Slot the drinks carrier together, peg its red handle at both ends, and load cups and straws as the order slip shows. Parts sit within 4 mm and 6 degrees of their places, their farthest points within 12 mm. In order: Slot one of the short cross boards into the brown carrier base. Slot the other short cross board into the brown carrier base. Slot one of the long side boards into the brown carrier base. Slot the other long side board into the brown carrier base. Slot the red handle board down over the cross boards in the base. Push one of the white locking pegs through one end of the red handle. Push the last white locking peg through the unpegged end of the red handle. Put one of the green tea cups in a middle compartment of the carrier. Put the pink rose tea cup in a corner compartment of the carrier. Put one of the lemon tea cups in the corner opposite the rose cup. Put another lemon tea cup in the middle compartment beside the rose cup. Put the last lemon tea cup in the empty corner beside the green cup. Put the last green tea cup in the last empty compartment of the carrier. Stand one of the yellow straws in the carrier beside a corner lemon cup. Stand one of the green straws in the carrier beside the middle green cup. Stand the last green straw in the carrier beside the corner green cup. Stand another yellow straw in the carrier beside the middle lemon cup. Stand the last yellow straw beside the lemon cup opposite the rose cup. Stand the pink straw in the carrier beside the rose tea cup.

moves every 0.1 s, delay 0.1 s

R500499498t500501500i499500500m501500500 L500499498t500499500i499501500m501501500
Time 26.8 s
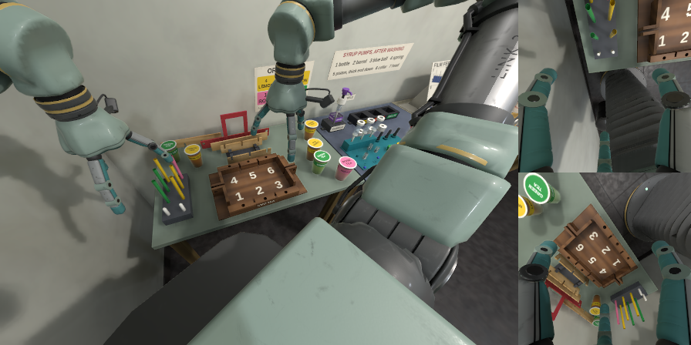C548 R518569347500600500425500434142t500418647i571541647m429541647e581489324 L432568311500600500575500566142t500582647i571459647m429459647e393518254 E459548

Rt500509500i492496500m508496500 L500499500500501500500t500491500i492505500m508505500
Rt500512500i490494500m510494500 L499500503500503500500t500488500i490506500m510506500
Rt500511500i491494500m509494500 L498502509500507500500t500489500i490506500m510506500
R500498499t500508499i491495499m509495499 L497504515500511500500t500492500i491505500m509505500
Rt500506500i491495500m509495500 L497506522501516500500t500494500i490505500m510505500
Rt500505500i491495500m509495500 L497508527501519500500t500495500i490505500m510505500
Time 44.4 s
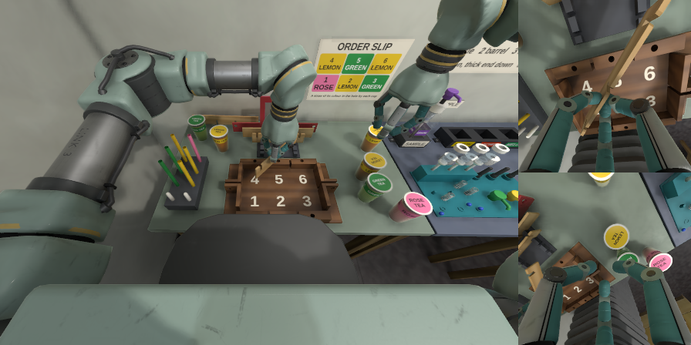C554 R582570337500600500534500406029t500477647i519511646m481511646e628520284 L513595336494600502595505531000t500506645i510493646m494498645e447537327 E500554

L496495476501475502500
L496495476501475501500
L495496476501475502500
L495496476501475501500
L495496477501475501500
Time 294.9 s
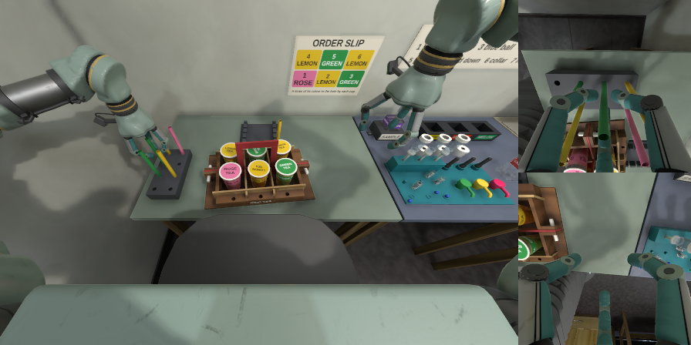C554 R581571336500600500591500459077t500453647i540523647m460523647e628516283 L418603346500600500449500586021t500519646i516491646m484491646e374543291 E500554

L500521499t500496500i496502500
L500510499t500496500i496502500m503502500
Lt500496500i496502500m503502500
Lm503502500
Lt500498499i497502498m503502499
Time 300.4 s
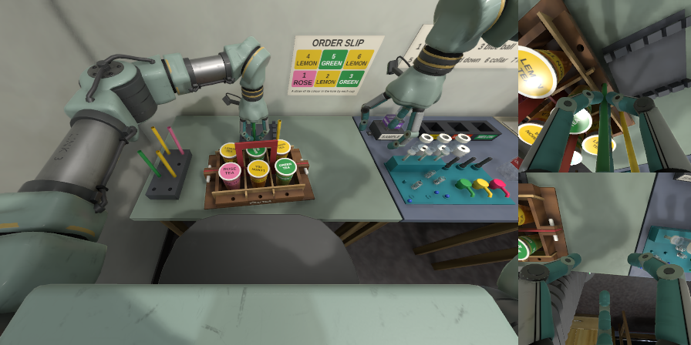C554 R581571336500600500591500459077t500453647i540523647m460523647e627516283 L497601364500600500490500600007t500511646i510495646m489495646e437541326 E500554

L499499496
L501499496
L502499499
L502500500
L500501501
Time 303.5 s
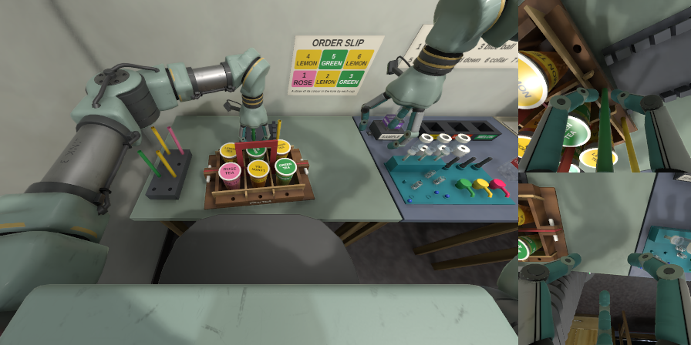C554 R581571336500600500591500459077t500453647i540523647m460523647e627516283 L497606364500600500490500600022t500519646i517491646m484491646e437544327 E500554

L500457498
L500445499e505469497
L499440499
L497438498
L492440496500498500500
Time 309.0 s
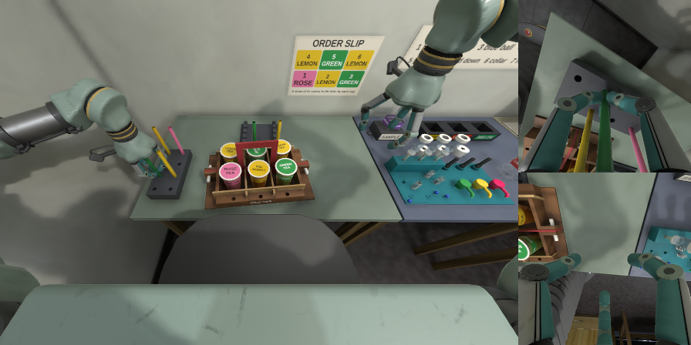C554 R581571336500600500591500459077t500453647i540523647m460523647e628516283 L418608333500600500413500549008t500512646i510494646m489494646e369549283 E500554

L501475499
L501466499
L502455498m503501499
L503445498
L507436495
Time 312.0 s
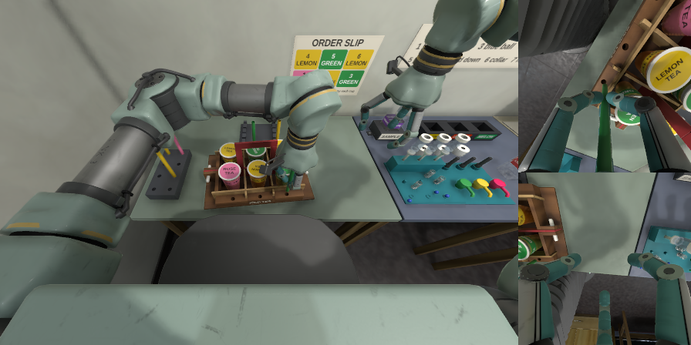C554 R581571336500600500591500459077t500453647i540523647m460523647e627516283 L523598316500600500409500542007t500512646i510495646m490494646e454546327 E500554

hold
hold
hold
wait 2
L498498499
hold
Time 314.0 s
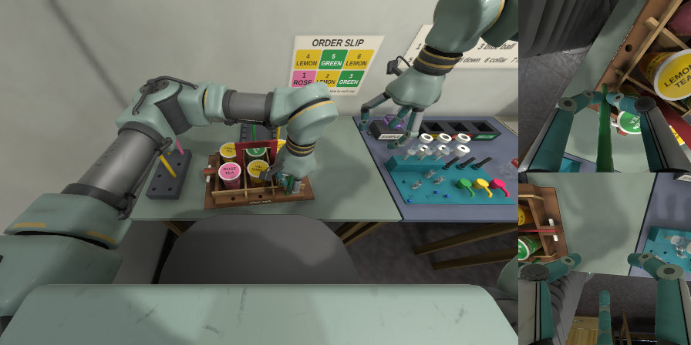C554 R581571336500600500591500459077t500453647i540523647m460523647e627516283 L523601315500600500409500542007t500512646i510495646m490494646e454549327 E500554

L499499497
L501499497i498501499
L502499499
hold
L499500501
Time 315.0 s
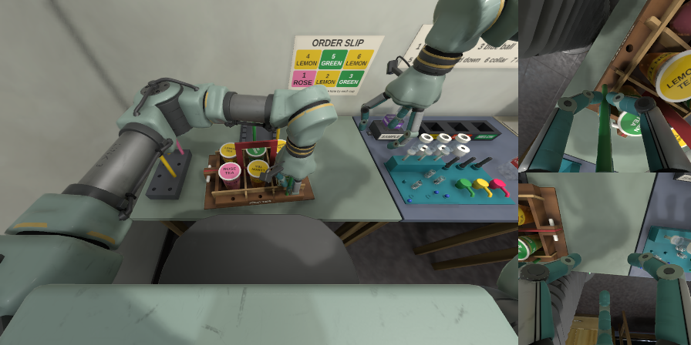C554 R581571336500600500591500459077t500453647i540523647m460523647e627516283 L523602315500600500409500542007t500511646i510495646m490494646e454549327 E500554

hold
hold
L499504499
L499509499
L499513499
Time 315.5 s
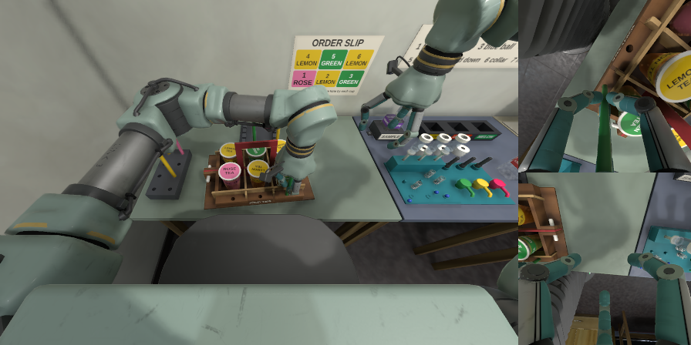C554 R581571336500600500591500459077t500453647i540523647m460523647e627516283 L523602315500600500409500542007t500511646i510495646m490494646e454549327 E500554

L499511499t500499499i498501499m503502498
L499507499t500499500i499500500m501501500
Lt500501500i501500500m499500500
Lt500502500i502499500m498499500
Lt500504500i503498500m497498500
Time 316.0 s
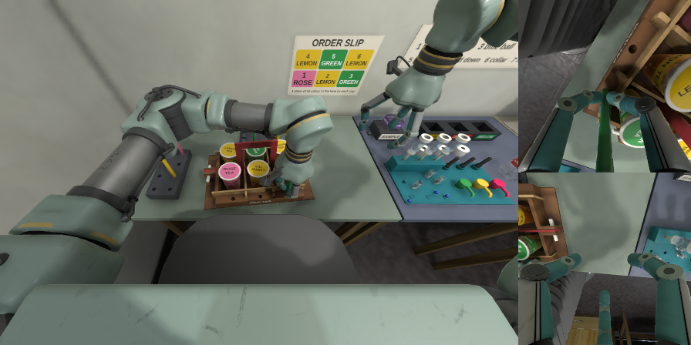C554 R581571336500600500591500459077t500453647i540523647m460523647e627516283 L523607315500600500409500542008t500512646i510494646m489494646e454553327 E500554

Lt500505500i504497500m496497500
Lt500505500i505497500m496497500
hold
Lm498499500
Lt500501501m498499501
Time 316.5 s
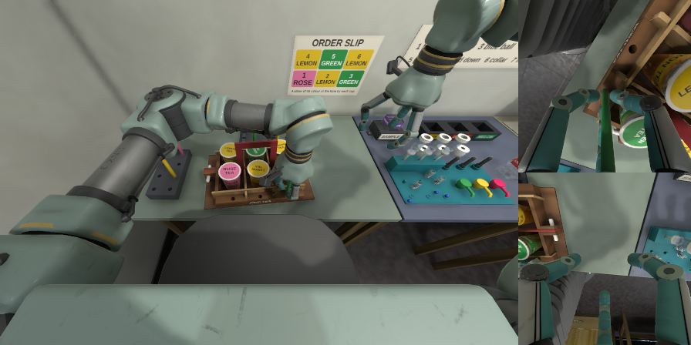C554 R581571336500600500591500459077t500453647i540523647m460523647e627516283 L523607315500600500409500542020t500518646i516491646m485491646e454553327 E500554

hold
hold
hold
hold
L499497499
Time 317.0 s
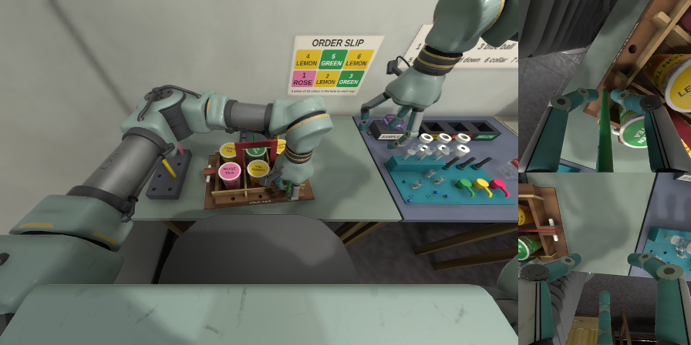C554 R581571336500600500591500459077t500453647i540523647m460523647e627516283 L523607315500600500409500542022t500519647i517491646m483490647e454553327 E500554

L499492499
L499485499
L500472499
L500459499
L500447499
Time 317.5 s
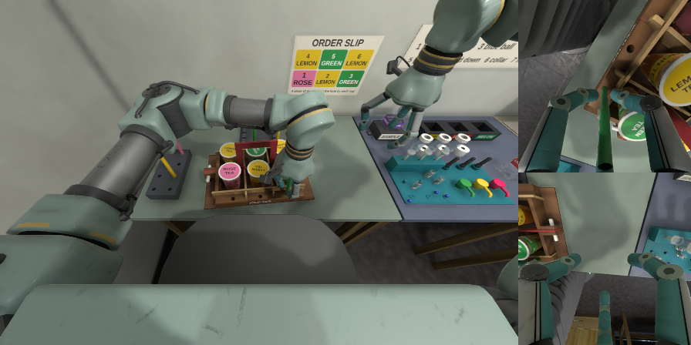C554 R581571336500600500591500459077t500453647i540523647m460523647e627516283 L523603315500600500409500542022t500519647i517491646m483490647e454550327 E500554

L499441499e502462498
L497439499
L493441500
L479452502
L464465505500499500500
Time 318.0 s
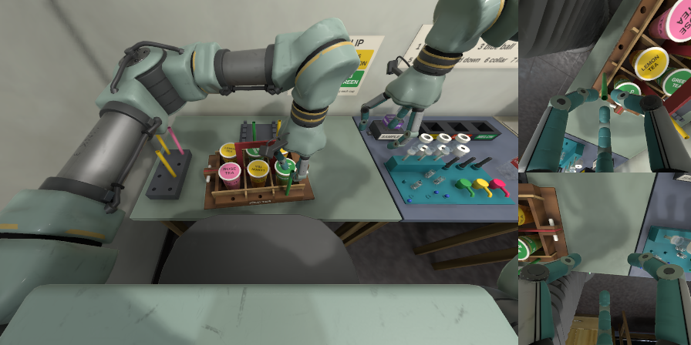C554 R581571336500600500591500459077t500453647i540523647m460523647e627516283 L522577315500600500409500542022t500519647i517491646m483490647e453531326 E500554

L448481509
L439491511500498500500
L434498512500498500500
L433499512500498500500
L433500511500498500500
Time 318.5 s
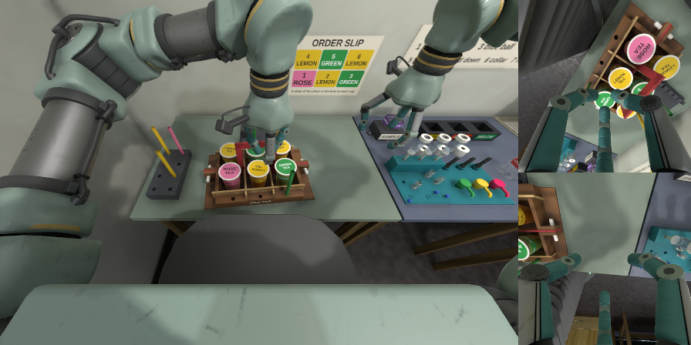C554 R581571336500600500591500459077t500453647i540523647m460523647e627516283 L500571320500600500408500540022t500519647i517491646m483490647e429528323 E500554

L433499511
L432499511500498501500
L432499512
L433499512500498501500
L433499512500498500500
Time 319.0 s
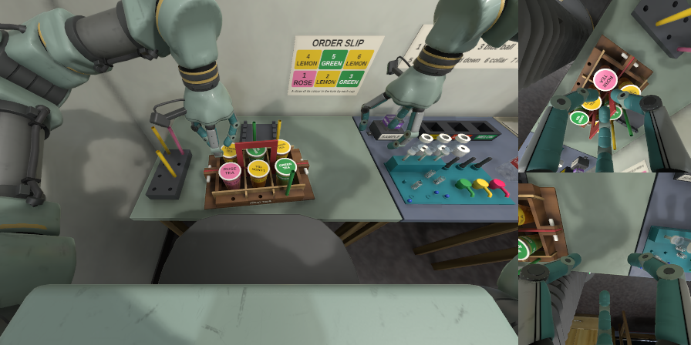C554 R581571336500600500591500459077t500453647i540523647m460523647e628516283 L472571325500600500407500537022t500519647i517491646m483490647e402528313 E500554

L433499512500498500500
L433500512500498500500
L433500512
L436502511500498501500
L445510509
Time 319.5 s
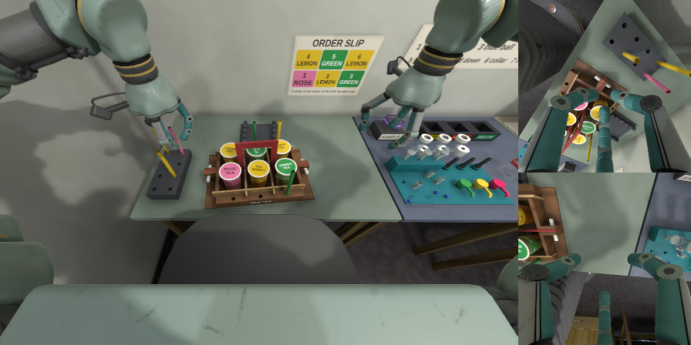C554 R581571336500600500591500459077t500453647i540523647m460523647e628516283 L447571330501600500406500535022t500519647i517491646m483490647e385528301 E500554

L458520507
L475524504
L488521502
L497512499
hold
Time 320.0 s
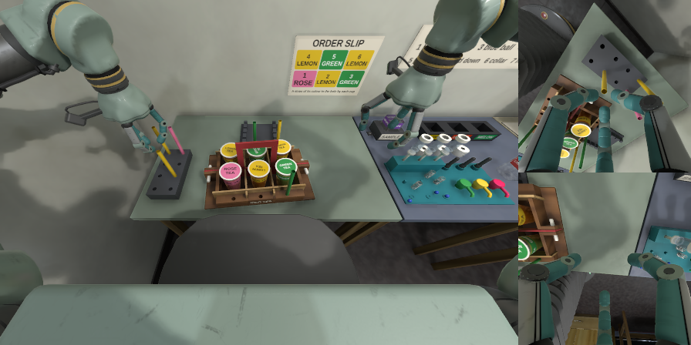C554 R581571336500600500591500459077t500453647i540523647m460523647e628516283 L431579333500600500406500534022t500519647i517491646m483490647e376533291 E500554

hold
L500499499
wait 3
L501499499
hold
hold
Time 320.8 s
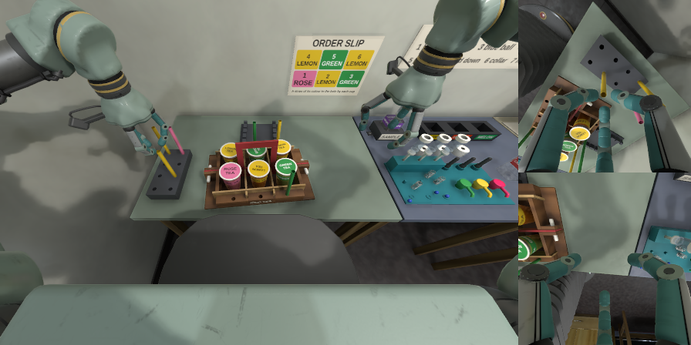C554 R581571336500600500591500459077t500453647i540523647m460523647e628516283 L431580333500600500406500534022t500519647i517491646m483490647e376534291 E500554

L501499499
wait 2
L500504499
L500511499500499499500
L500524499
L500535499
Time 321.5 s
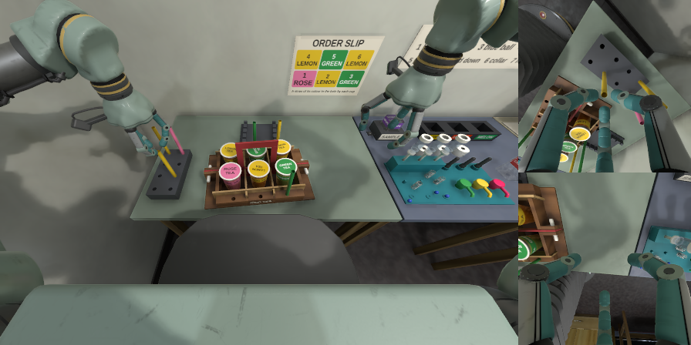C554 R581571336500600500591500459077t500453647i540523647m460523647e628516283 L431582333500600500406500533022t500519647i517491646m483490647e376536291 E500554

L500544498
L500548498
L500547499
L500542499t500495500i497502500m504502500
L500532499i496502500m505503500
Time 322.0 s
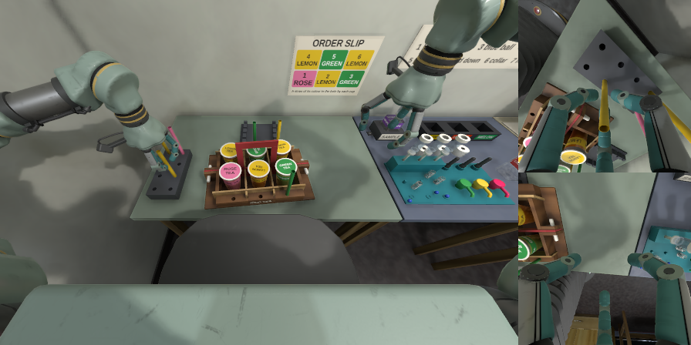C554 R581571336500600500591500459077t500453647i540523647m460523647e628516283 L431601333500600500406501533022t500519647i517491646m483490647e375546291 E500554

L500521499t500494500
L500510499t500496500i496502500m505503500
Lt500498499i498501499m503502499
L500500499t500496498i495503498m506503497
Lt500498499i499501499m502501499
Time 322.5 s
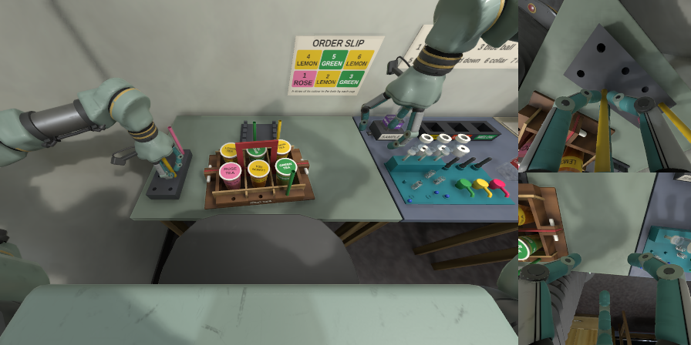C554 R581571336500600500591500459077t500453647i540523647m460523647e628516283 L431609333500600500406500533010t500512646i512493646m489494647e375550291 E500554

Lt500496499i496502498m505503498
hold
hold
L500498499
L500493499
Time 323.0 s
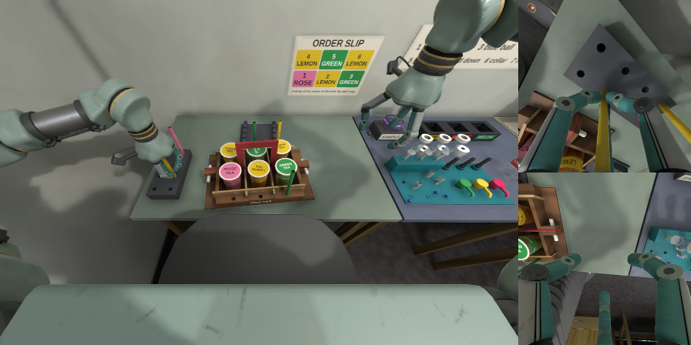C554 R581571336500600500591500459077t500453647i540523647m460523647e628516283 L431609333500600500406500533007t500511646i511494646m491495646e374550291 E500554

L500486499
L500476499
L501468498
L506462495
L513459489500501500500
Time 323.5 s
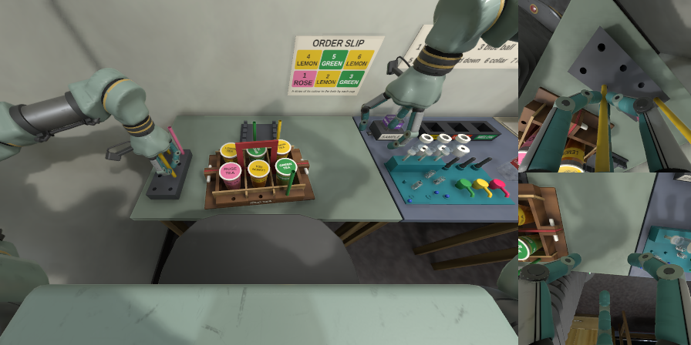C554 R581571336500600500591500459077t500453647i540523647m460523647e628516283 L431601333501600500406500533007t500511646i511494646m491495646e375545291 E500554

L527467479
L540478470500502500500
L552490464
L558495464500502500500
L562497467500502500500
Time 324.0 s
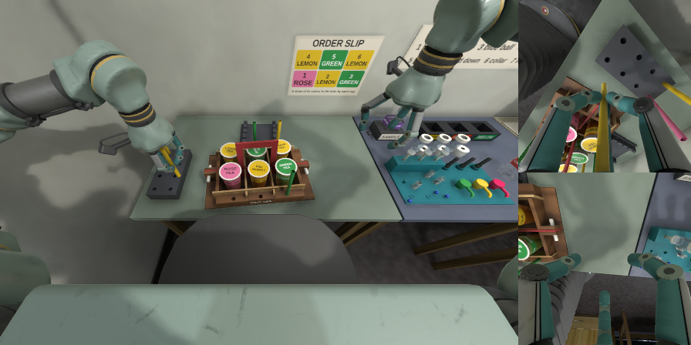C554 R581571336500600500591500459077t500453647i540523647m460523647e628516283 L443591325500600500406500535007t500511646i511494646m491495646e379541296 E500554

L564497471500503500500
L567497477
L568497482499503500500
L569497488
L569498494500503500500
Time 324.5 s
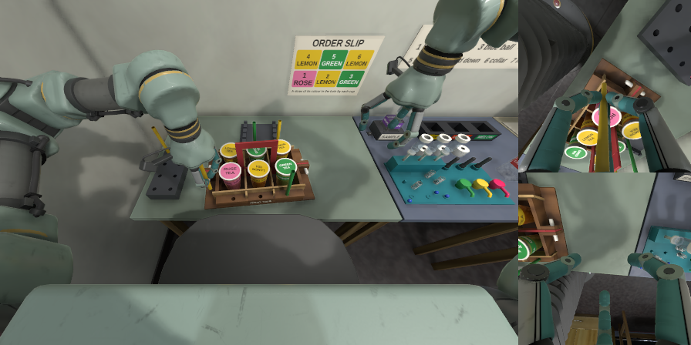C554 R581571336500600500591500459077t500453647i540523647m460523647e628516283 L470590314500600501407499538007t500511646i511494646m491495646e401542315 E500554

L568499499500502499500
L565502502500502499500
L552513503500502499500
L537525503
L519529502
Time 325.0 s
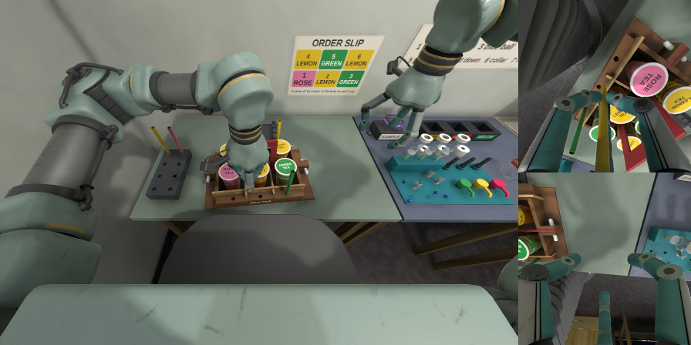C554 R581571336500600500591500459077t500453647i540523647m460523647e627516283 L499592313499600500409500541007t500511646i511494646m491495646e433544326 E500554

L507524500
L500514499
hold
hold
hold
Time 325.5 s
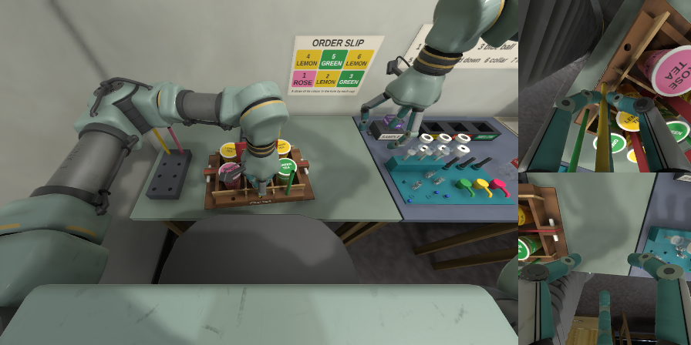C554 R581571336500600500591500459077t500453647i540523647m460523647e627516283 L502600313500600500409500541007t500511646i511494646m491495646e434549326 E500554

hold
Lt500497498m504501498
hold
hold
L499498499
hold
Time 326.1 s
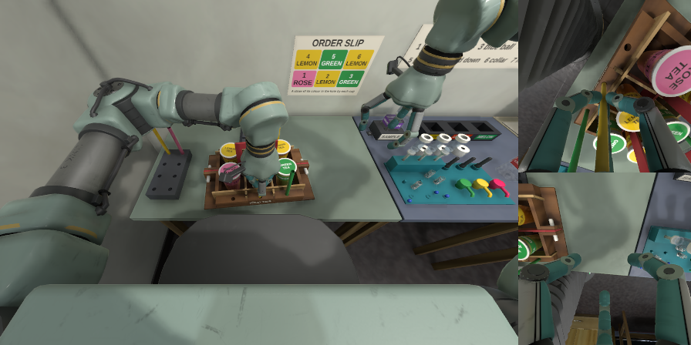C554 R581571336500600500591500459077t500453647i540523647m460523647e627516283 L502600313500600500409500541007t500510646i511494646m491494646e434549326 E500554

hold
L499500500
hold
L499502500
L499502500
L499502500
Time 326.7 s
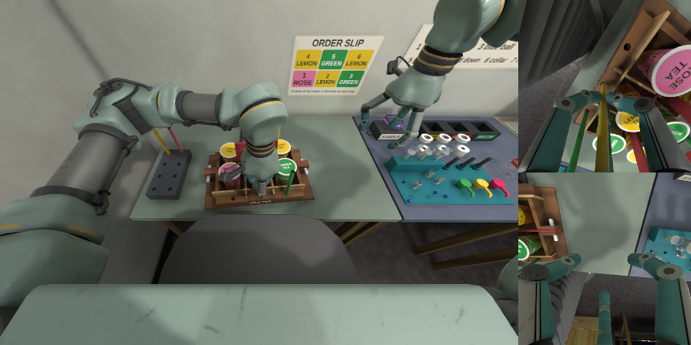C554 R581571336500600500591500459077t500453647i540523647m460523647e627516283 L502600314500600500409500541007t500510646i511494646m491494646e434549326 E500554

L498501501
L498500499
L498499498
L499499496i495502498m503503498
L501499497
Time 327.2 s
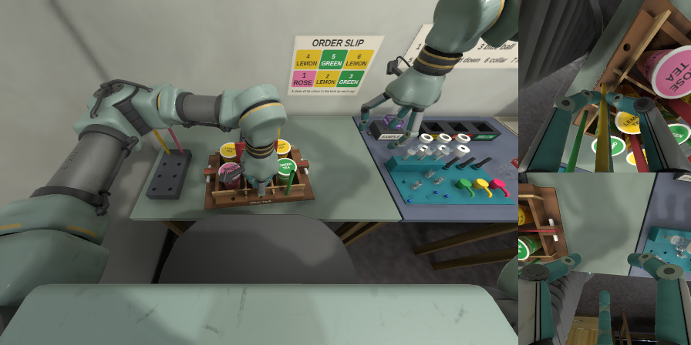C554 R581571336500600500591500459077t500453647i540523647m460523647e627516283 L502601314500600500409500541007t500510646i511494646m491494646e434550326 E500554

L502500498
L502500500
L500501501
L498501500
hold
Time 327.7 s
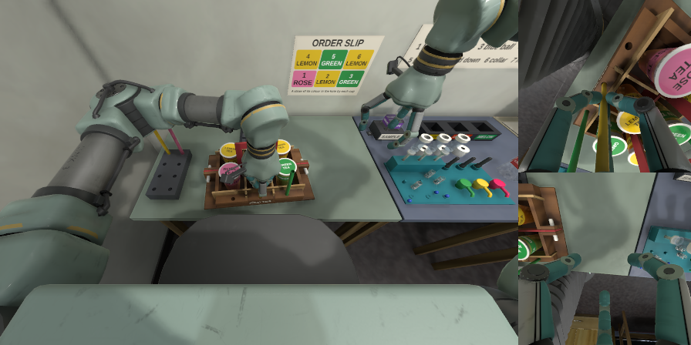C554 R581571336500600500591500459077t500453647i540523647m460523647e627516283 L503602314500600500409500541007t500511646i511494646m491495646e434550326 E500554

hold
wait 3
L499504499
L499509499
L499513499
L499511499t500498500i497501499m503501499
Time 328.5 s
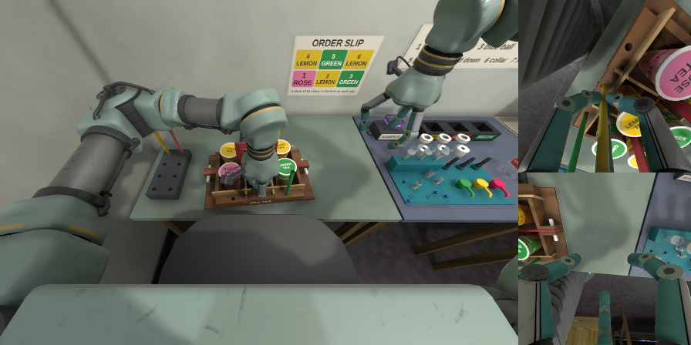C554 R581571336500600500591500459077t500453647i540523647m460523647e627516283 L502603314500600500409500541007t500511646i511494646m491495646e434551326 E500554

L499507499t500499500i499500500m501500500
Lt500501500i501500500m499500500
Lt500502500i502499500m498499500
Lt500504500i503498500m497499500
Lt500505500i504498500m496498500
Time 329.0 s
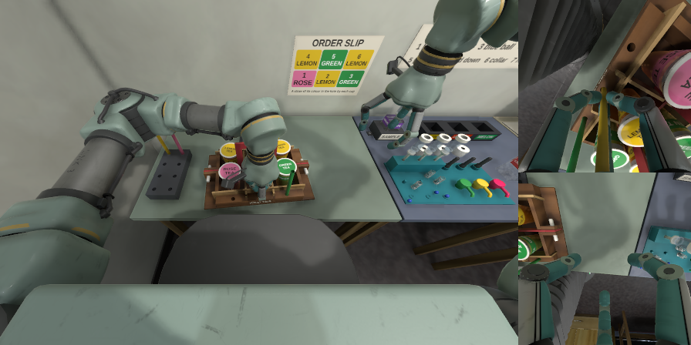C554 R581571336500600500591500459077t500453647i540523647m460523647e627516283 L502606314500600500409500541009t500512646i512493646m490494647e434553326 E500554

Lt500506500i504498500m495497500
hold
Lm497498500
Lm498499500
Lt500501500
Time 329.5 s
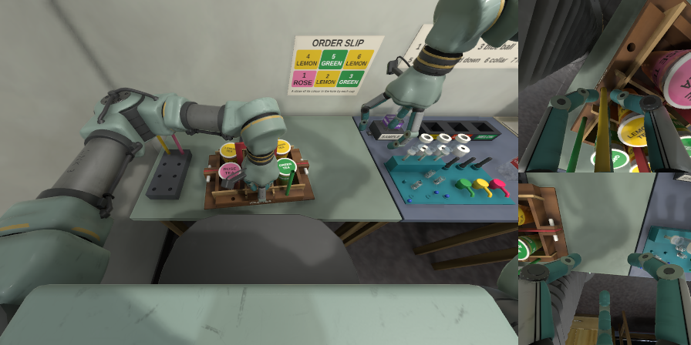C554 R581571336500600500591500459077t500453647i540523647m460523647e627516283 L502606314500600500409500541021t500519646i516491646m484491647e434553326 E500554

hold
hold
hold
L499498499
L499493499
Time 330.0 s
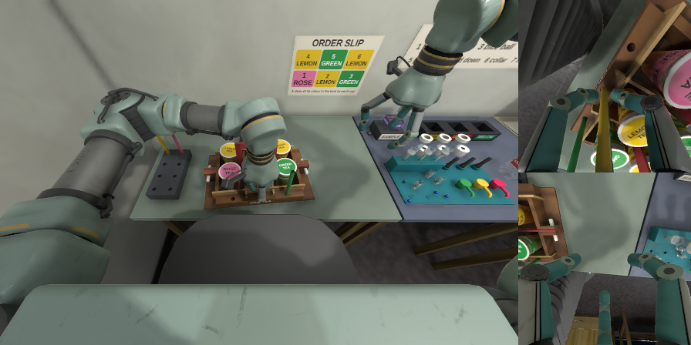C554 R581571336500600500591500459077t500453647i540523647m460523647e627516283 L502606314500600500409500541022t500519646i516491646m483490647e434553326 E500554

L499485499
L499471499
L499458499
L499446499
L499441499
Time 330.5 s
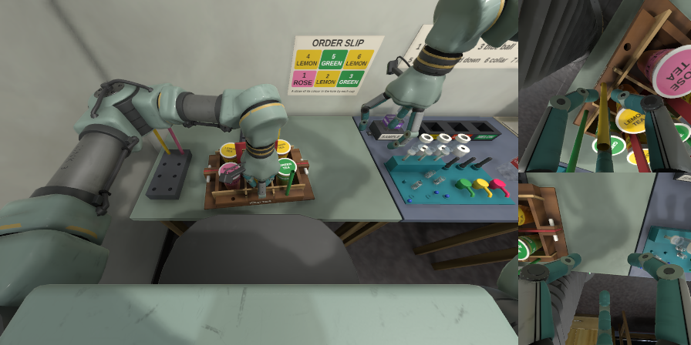C554 R581571336500600500591500459077t500453647i540523647m460523647e627516283 L502599314500600500409500541022t500519646i516491646m483490647e434548326 E500554

L497439500
L493441502500502500500
L481452508500507500500
L467466515500513500500
L452482523500518500500
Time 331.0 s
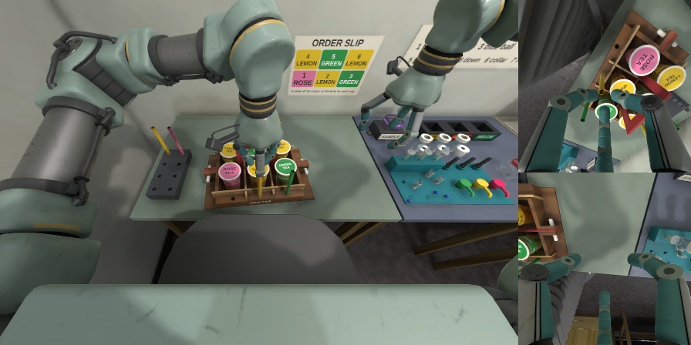C554 R581571336500600500591500459077t500453647i540523647m460523647e627516283 L500575315500600500410500544022t500519646i516491646m483490647e433530325 E500554

L444492528500521500500
L440498531500523500500
L439499531500523500500
L439499531500523500500
L439499531501523500500
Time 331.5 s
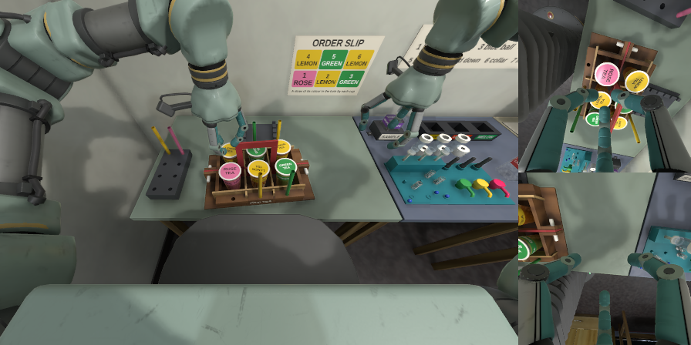C554 R581571336500600500591500459077t500453647i540523647m460523647e628516283 L476571328500600500429500570022t500519646i516491646m483490647e406524314 E500554

L439500530501524500500
L439500531501524500500
L439499531500524501500
L439499531500524501500
L439499531500524501500
